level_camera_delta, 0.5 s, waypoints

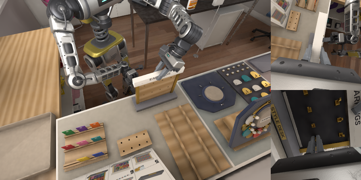R 22 573 376, 54 2 -84, 1 -100 -1, 5. L 89 444 375, -47 86 -18, -33 1 94, 26. Base. Camera 1491, -2 83 55, 100 3 0

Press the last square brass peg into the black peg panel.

R500501500499502500495 L500513500501499500474 B500500500
